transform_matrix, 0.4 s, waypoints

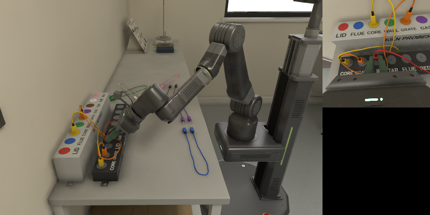R 673 349 80, 71 -1 -70, 0 -100 1, 13. Base. Camera 494 1053 567, -1 -89 -46, -100 1 0
matrix: 0.700 -0.005 0.714 0.673 0.002 -1.000 -0.009 0.349 0.714 0.008 -0.700 0.080; gripper: 0.013
base: 0.000 0.000 0.000

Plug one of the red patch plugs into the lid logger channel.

matrix: 0.706 -0.014 0.708 0.673 -0.010 -1.000 -0.010 0.349 0.708 0.000 -0.706 0.066; gripper: 0.000
